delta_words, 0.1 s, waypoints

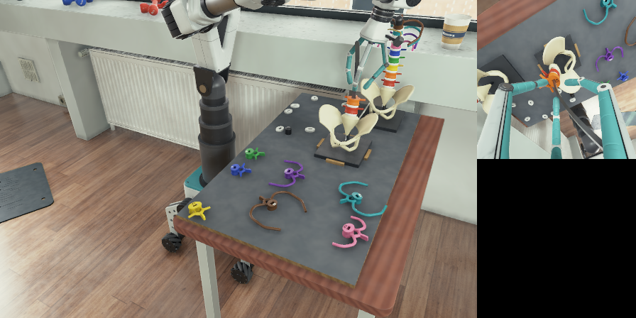R 353 477 1115, -18 98 6, -98 -18 -4, 42, tips 0 -28 200, 23 13 199, -24 13 199. Base. Camera 1451, -2 55 83, 100 4 0

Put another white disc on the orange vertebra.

R left 4 up 26 near 3 tipaway 4 ccw 5 tipright 2 close 1t500500499i500500500m500500500 B500500500
